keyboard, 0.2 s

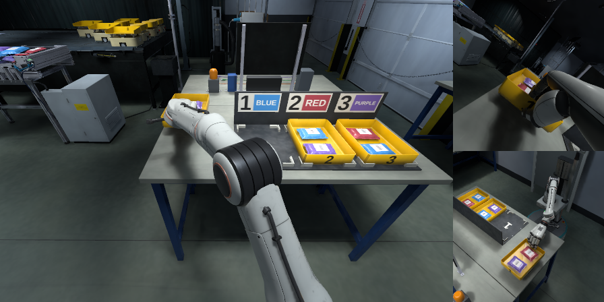R -215 482 830, -5 90 43, -12 -44 89, 0, tips 22 57 176, 30 78 178, 6 74 177, -17 72 172, -39 77 154. Base. Head 0 38. Camera 568, 0 62 79, 100 0 0

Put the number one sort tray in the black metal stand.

> d15 r22 s27
